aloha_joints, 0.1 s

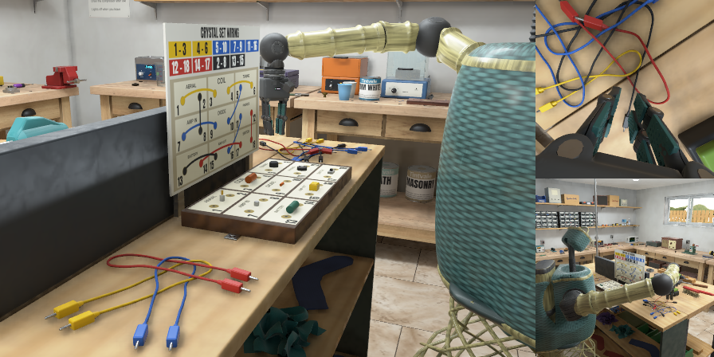R joints 111 20 75 88 -67 -84 -97, 766 54 942, -5 2 -100, 33 95 0, 24. Torso joints 489. Base. Camera -414 1007 1219, 75 -60 -27, -62 -79 2
[1.944, 0.351, 1.315, 1.541, -1.166, -1.471, -1.689, 0.22, 0.489, 0.000, 0.000, 0.000]

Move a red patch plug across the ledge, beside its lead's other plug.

[1.960, 0.395, 1.302, 1.595, -1.105, -1.442, -1.442, 0.22, 0.489, 0.000, 0.000, 0.000]
